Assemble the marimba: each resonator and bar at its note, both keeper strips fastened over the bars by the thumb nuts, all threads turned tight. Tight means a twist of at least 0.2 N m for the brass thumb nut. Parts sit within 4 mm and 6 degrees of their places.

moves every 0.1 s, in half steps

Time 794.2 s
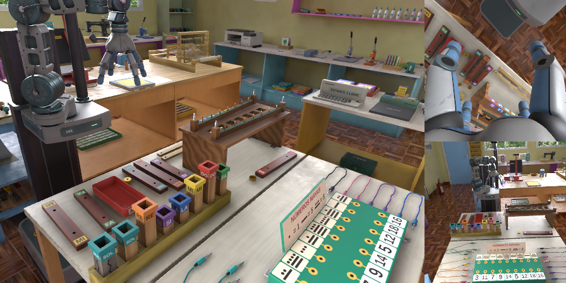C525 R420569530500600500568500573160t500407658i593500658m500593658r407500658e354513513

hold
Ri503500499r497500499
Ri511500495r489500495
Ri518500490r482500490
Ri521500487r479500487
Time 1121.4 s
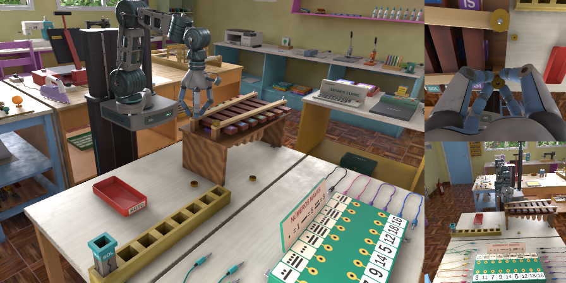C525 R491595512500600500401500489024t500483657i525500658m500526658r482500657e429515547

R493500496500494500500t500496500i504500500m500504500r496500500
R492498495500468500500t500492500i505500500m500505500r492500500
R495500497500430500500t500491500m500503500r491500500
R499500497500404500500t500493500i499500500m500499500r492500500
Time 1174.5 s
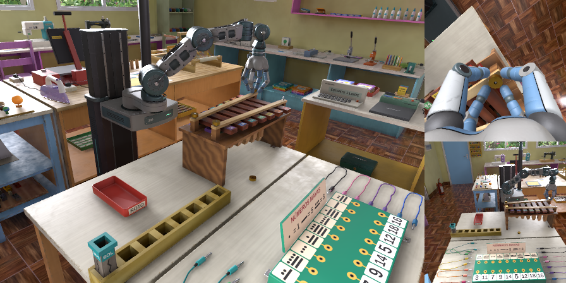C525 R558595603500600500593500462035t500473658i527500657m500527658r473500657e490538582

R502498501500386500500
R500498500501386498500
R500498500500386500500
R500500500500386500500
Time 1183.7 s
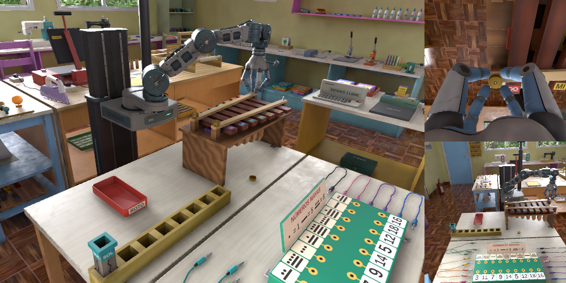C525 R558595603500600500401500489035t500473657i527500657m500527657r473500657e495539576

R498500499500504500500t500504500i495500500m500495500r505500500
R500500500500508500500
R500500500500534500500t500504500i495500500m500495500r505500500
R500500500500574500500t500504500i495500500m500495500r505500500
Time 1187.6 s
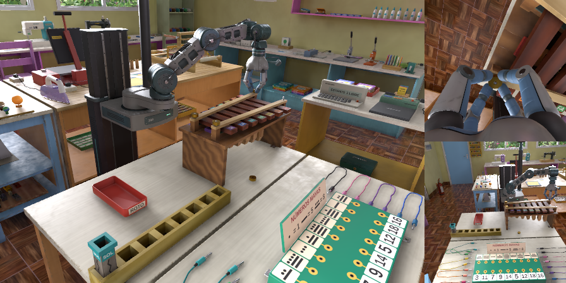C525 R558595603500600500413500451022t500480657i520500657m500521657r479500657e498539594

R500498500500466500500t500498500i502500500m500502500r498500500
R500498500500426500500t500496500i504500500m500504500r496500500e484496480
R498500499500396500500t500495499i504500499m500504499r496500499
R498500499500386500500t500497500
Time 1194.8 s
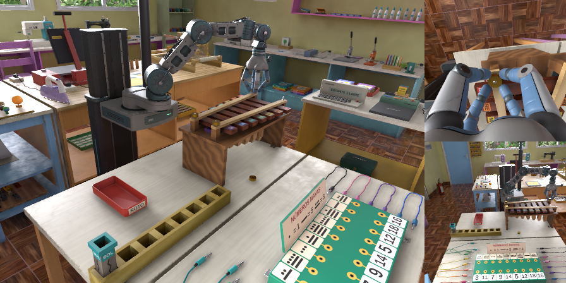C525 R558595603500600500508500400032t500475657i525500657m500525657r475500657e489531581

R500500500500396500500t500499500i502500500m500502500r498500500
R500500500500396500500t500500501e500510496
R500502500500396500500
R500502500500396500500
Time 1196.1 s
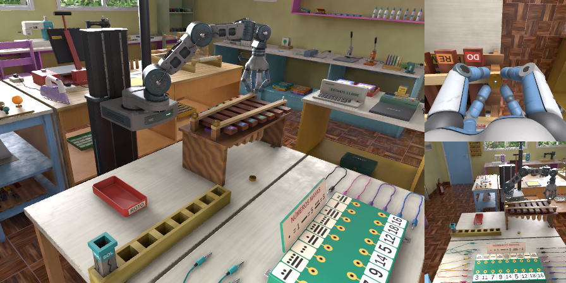C525 R558595603500600500599500511035t500473658i527500657m500527657r473500657e490533580

hold
Rt500506499i495500500m500496500
Rt500499500i495500500m500496500r504500500
Rt500499500i498500500m500496500
Ri501500500m500501500r504500500
Rt500505498i492500496m500494497r506500497
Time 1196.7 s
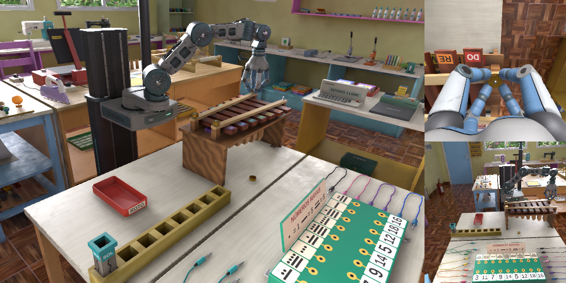C525 R558595603500600500599500511027t500476657i523500658m500523658r478500658e490533580

Rt500514494i480500490m500481491r518500491
Rt500516492i475500487m500477488r522500488
hold
Rt500514493
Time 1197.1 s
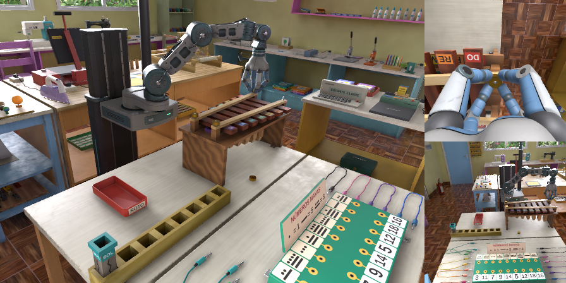C525 R558595603500600500599500511022t500479656i521500657m500520657r480500657e490533580

Ri478500488
R500500500t500513494
hold
R500500500500524500500e503508499
R500500500499568502500
R500500500500602500500t500514493i476500487m500478488r522500488
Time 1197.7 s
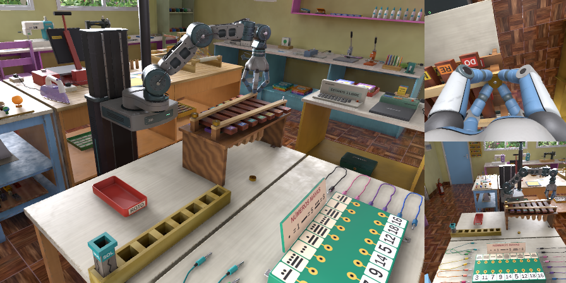C525 R558595603500600500598500479022t500479656i521500657m500520656r480500657e490534580

R500500500500614500500t500516491i473500484m500475485r525500485
R500500500500614500500t500518490i471500482m500472483r528500483
R500500500500614500500t500519490i469500481m500471482r529500482
R500498500500614500500
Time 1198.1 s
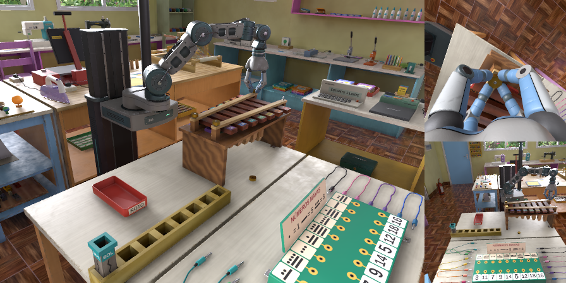C525 R558595603500600500551500414021t500480656i520500657m500520656r480500656e490532580

R500498500500614500500
R500498500500590500500
R500498500501546498500
hold
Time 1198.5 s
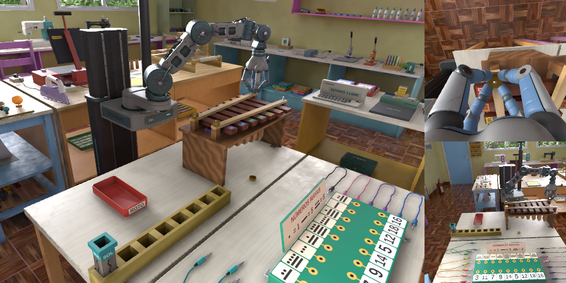C525 R558595603500600500502500400021t500480656i520500657m500520656r480500656e489531581

Rt500516491i473500484m499474484r526500484
Rt500513494i478500489m499480489r520500489
R500498500500506500500m499480489
R500498500500546500500m499480489
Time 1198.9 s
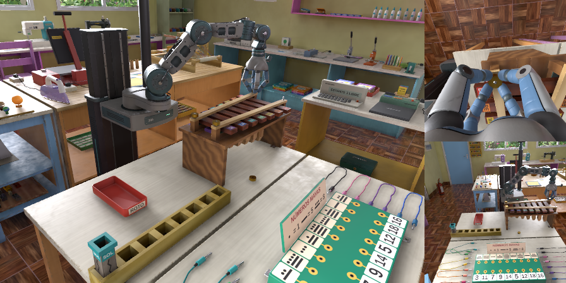C525 R558595603500600500497500400022t500479656i521500657m500520656r480500656e489531580

R500500500500588500500t500513494i478500488m499480489
R500500500500608500500t500514493i476500487m499478488r522500488
R500498500500604500500t500516492i473500485m499475486r525500486
R500498500500568500500t500518490i471500482m499472483r528500483
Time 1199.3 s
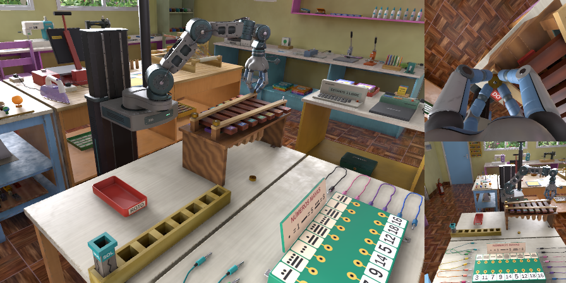C525 R558595603500600500432500427022t500479656i520500657m500520656r480500656e489530581

Rt500519490i469500481m499471482r529500482
R500498500500504500500t500517492i472500484m499474485r526500485
Rt500513494i478500488m499480489r520500489
Rm499480489
Rm499480489
R500498500500504500500m499480489
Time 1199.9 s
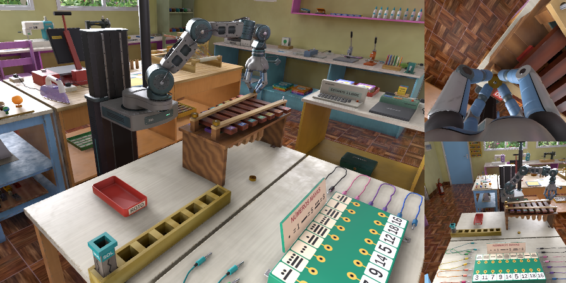C525 R558595603500600500428500430022t500479656i520500657m500520656r480500656e489529581

R500498500500528500500m499480489
R500498500500552500500m498479489
R500498500500540500500i476501487m498478488r522501488
R501498498500516500500t500516492i473501484m498475485r525501485
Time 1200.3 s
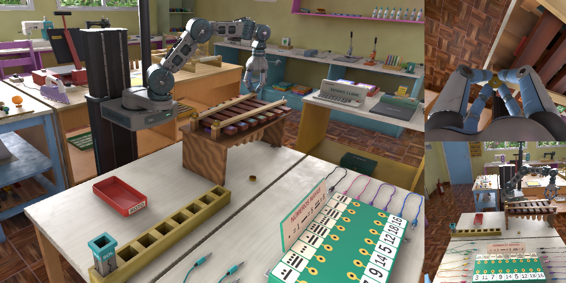C525 R558595603500600499413500451022t500479656i520500657m500520656r480500656e489529582

Rt500515493i475501486m498477487r523501487
Rt500513494i478501488m498480489r520501489
Rt500515493i475501486m498476487r523501487
Rt500508497i487500494m499488494r512500494
Rt500500499i499500500m500500499r501500500
Rt500498500i502500500m500502500r498500500
R500498500t500496500i504500500m500504500r496500500
hold
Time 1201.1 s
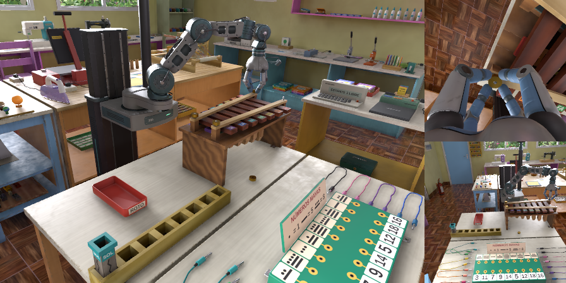C525 R558595603500600500413500451027t500477657i523500657m500523657r477500657e489529582

hold
Rt500499500i503500500m500502500r498500500
Rt500498500
R500500500500478500500t500498501i502500500m500502501
R500500500500436500500r499500501e500510496
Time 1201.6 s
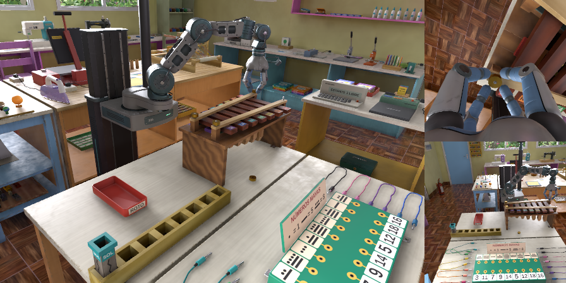C525 R558595603500600500416500446034t500474657i527500657m500526657r474500657e489529582

R500500500500406500500i501500500
R498500499500396500500r499500500
R500500500500394500500
R500500500500394500500
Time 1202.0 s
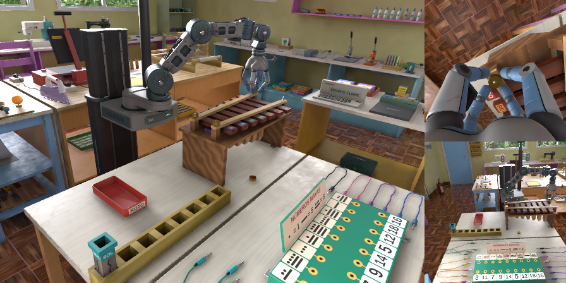C525 R558595603500600500472500404035t500473658i527500657m500527658r473500657e489530581

R501500498500394500500e501512494
R501500498500394500500
R498500499500396500500
R499500502500396500500
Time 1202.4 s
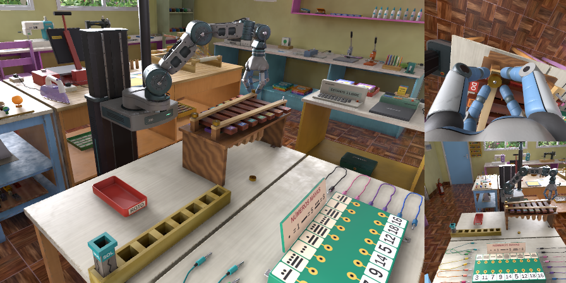C525 R558595603501600500546500411035t500473658i528500657m500527658r473500657e489532580

R500500500500394500500
R501498498499394502500
R500498500499418502500e503512499
R499500502500458500500
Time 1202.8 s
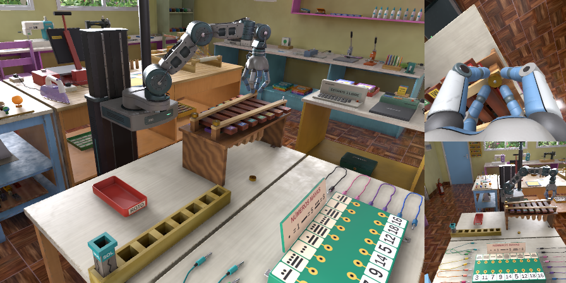C525 R558595603500600500593500463035t500473658i528500657m500527658r473500657e490533580

hold
hold
hold
Rt500505500i495500500m500495500r504500500
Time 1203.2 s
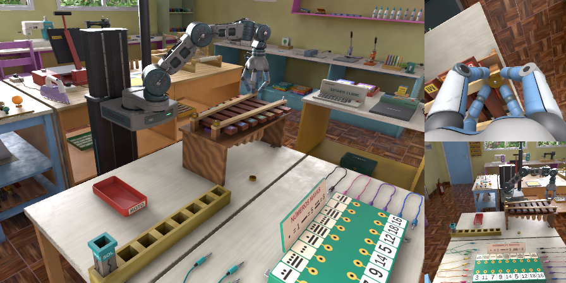C525 R558595603500600500595500468035t500473658i528500657m500527658r473500657e490533580

hold
Rt500506500i495500500m500495500r504500500
Rt500506500i495500500m500495500r504500500
Rt500501500i495500500m500494500r504500501
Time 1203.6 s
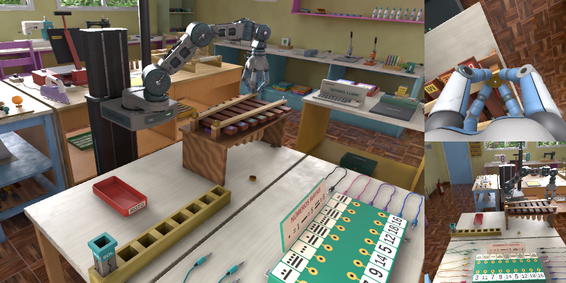C525 R558595603500600500595500468025t500478658i523500658m500523658r477500657e490533580

Ri500500499m500499499r502500500
Rt500510495i488500494m500487493r511500494
Rt500519491i476500487m500476486r523500487
Rt500524487i468500480m500467480r531500481
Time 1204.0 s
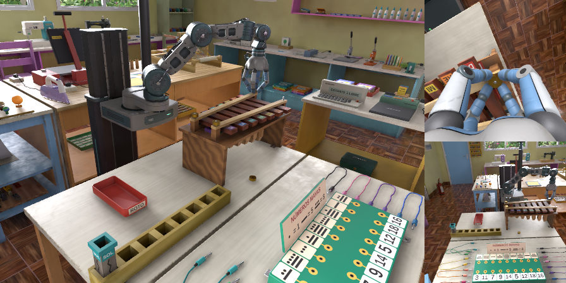C525 R558595603500600500595500468022t500480658i521500657m500521657r479500657e490533580

Rr529500482
Ri470500481
hold
R500500500
hold
R500500500500524500500
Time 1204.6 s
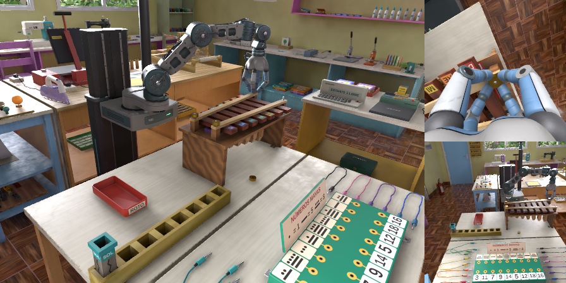C525 R558595603500600500595500468021t500480657i520500657m500520657r480500656e490533580

R500500500500568500500
R500500500500600500500
R500500500500612500500
R500500500500588500500
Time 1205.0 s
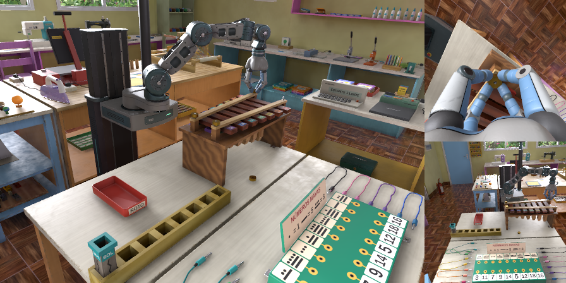C525 R558595603500600500558500419021t500480657i520500657m500520657r480500656e490532580

R501500498500544500500
hold
R500500500500502500500
hold
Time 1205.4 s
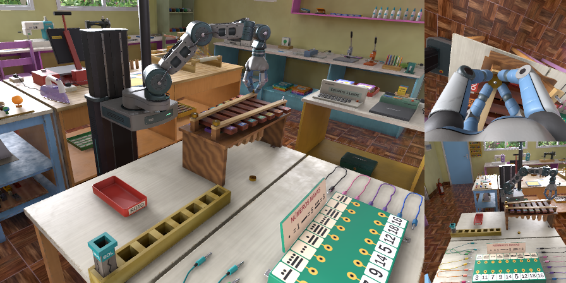C525 R558595603500600500541500409021t500480657i520500657m500520657r480500657e490532580

hold
R500500500500544500500
R500500500500590500500
R500500500500612500500
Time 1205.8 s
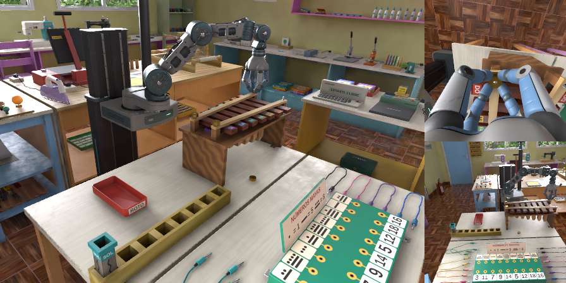C525 R558595603500600500511500401021t500480657i520500657m500520657r480500656e490532581

R500500500500606500500
R500500500500568500500
hold
R500500500501504498500
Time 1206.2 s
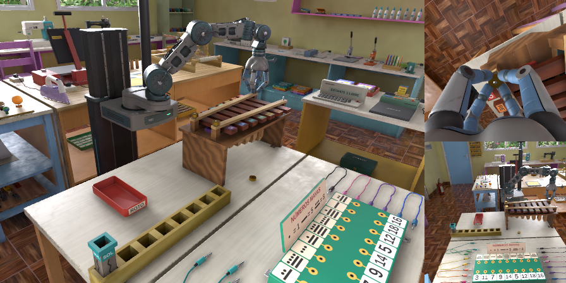C525 R558595603500600500462500408021t500480657i520500657m500520657r480500657e490531581

hold
hold
hold
R500500500500538500500
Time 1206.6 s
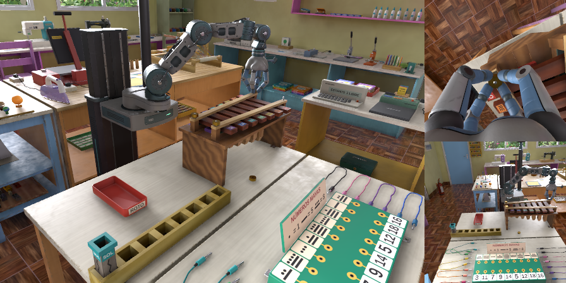C525 R558595603500600500462500408021t500480657i520500657m500520657r480500657e489531580

R500500500500576500500
R500500500500592500500
R500500500500586500500t500521488r529499481
R500500500500556500500
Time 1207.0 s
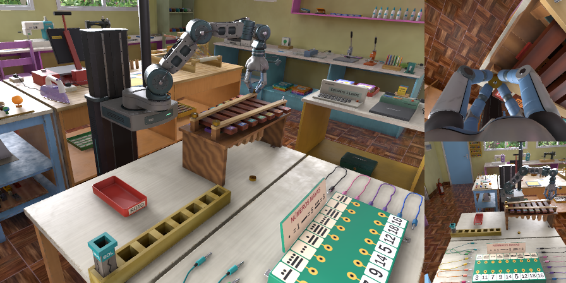C525 R558595603500600500418500443021t500480657i520500657m500520657r480500657e489530581

hold
R500500500500506500500
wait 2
Rt500511495i484500492m500483492r516500492
Rt500499500i501500500m500501500r500500501
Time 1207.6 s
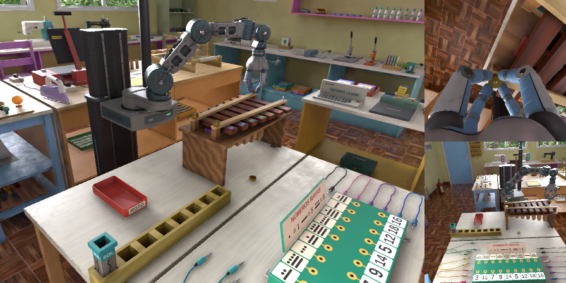C525 R558595603500600500414500450022t500480657i521500657m500521658r479500657e489530581

Rt500498500i502500500m500502500r498500500
Rt500496500i504500500m500504500r496500500
Rt500492499i508500499m500508499r491500499
Rt500491500i509500500m500508499r491500500
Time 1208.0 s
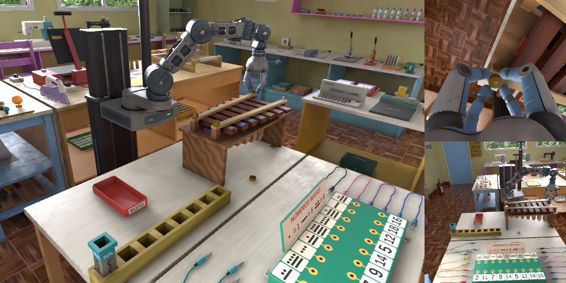C525 R558595603500600500413500451035t500473657i527500657m500527657r473500657e489530581

Rt500495500i505500500m500505500r495500500
hold
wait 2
R500478500
R500458500
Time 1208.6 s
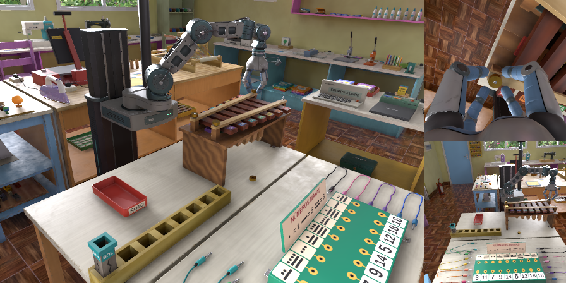C525 R558594603500600500413500451042t500470657i531500657m500531658r469500657e489530581

R500448500
R500452500
R500468500
hold
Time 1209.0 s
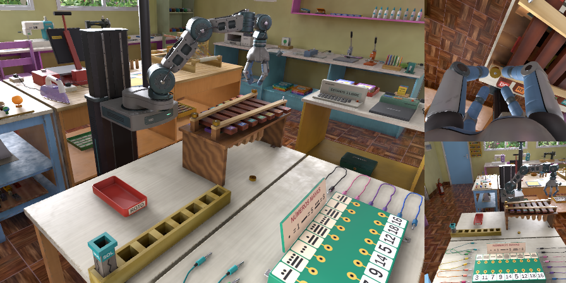C525 R558584603500600500413500451042t500470657i531500657m500531658r469500657e489528582

hold
hold
hold
B504500500
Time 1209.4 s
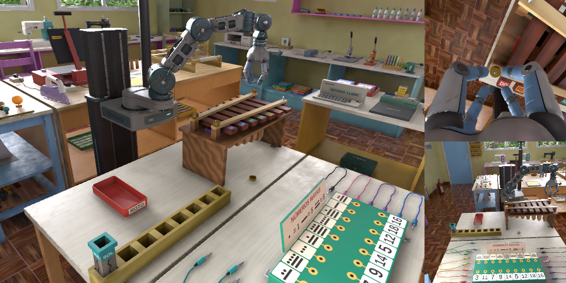C525 R558584603500600500413500451042t500470657i531500657m500531658r469500657e489528582

B517500500
B532500500
B540500500
B538500500
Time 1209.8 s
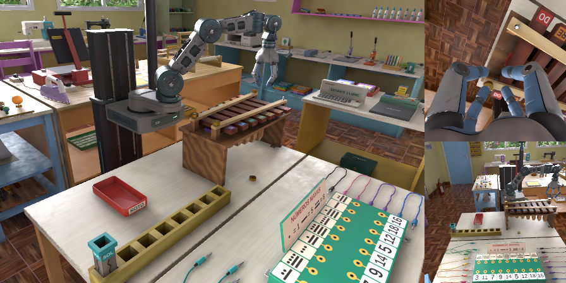C525 R569585594500600500413500451042t500470657i531500657m500531658r469500657e498528575

B527500500
B512500500
R496498502
hold
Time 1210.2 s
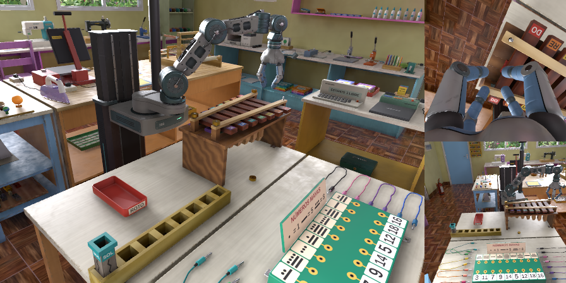C525 R572584591500600500413500451042t500470657i531500657m500531658r469500657e504528570

hold
hold
hold
R499500494500498500500t500501500m500499500
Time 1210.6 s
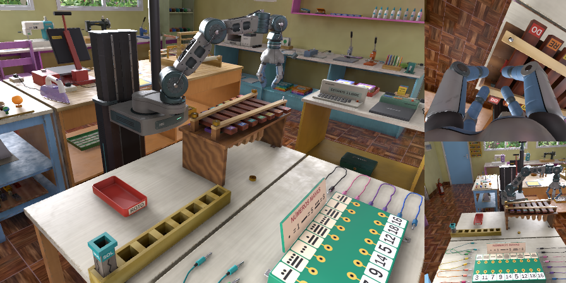C525 R573584591500600500413500451042t500470657i531500657m500531658r469500657e504528571

R494502472502492501500t500502499i497500499m500496498r503500499
R488504448502484501500t500508497i488500496m500487495r512500496e484476469
R482504430503478502500t500502499i497500499m500496499r504500499e481468467
R480508415505470503500t500507498i490500496m500489496r510500496e477472465
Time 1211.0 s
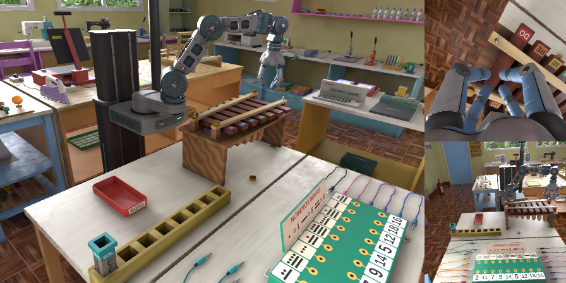C525 R570585580499600501420500440029t500474655i524500655m500523655r476500655e501524565

R476510398505466503500t500499501i500500501m500500501r500500501e478482460
R474510387505464503500t500504499i492500498m500493498r508500498
R472510386505464503500t500495502i507500503m500509503r492500503
R474510387505464503500m500509503r492500503
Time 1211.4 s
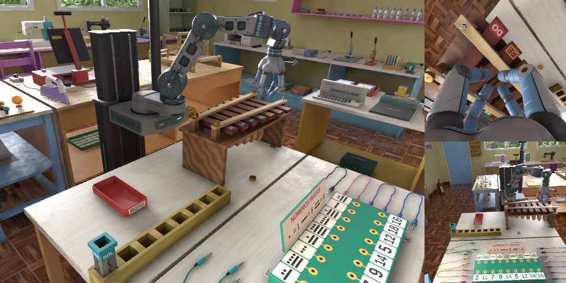C525 R565588556496600504438501421029t500475656i522500655m500522655r477500655e497522555

R473510389505464503500i508500503
R475510390505464503500t500498501
R475510393505464503500
R478510404505468503500
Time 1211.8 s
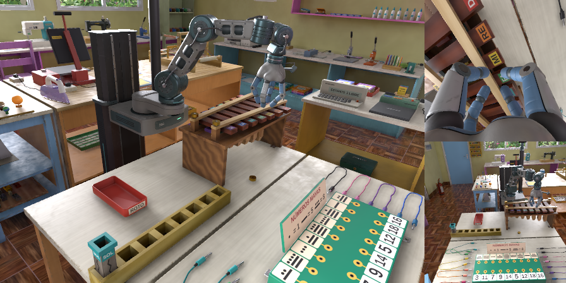C525 R559590534493599507461504408038t500471657i528500657m500528657r472500657e496524544

R480510415506474501500
R484512417506474501500e521512504
R478518406506470501500e518514502
R477528401506468501500e509520475
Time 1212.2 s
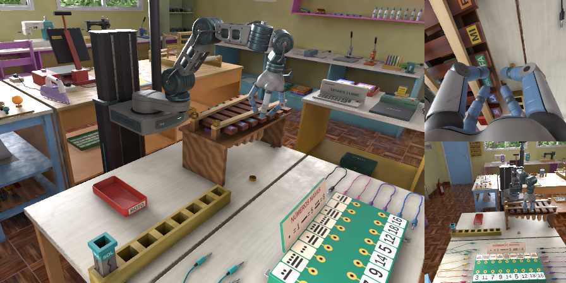C525 R555594516490599510482508402038t500471658i528500657m500528657r472500657e500526543

R479540397504470500500e499524438
R483560409504474500500e490526425
R490582437503480499500e492526438
R494598461500486500500
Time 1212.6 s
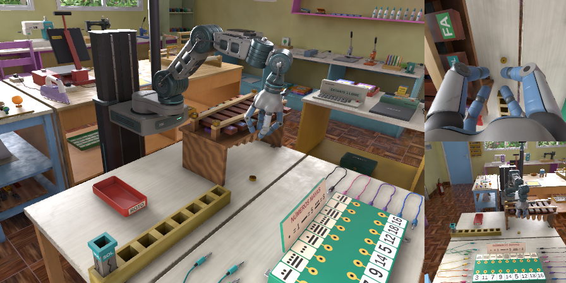C525 R552608499488598512499512401038t500471658i528500657m500529657r472500657e499531529

R494610475500492500500
R496614483500496500500
R497614489498498499500
R499608494498498499500
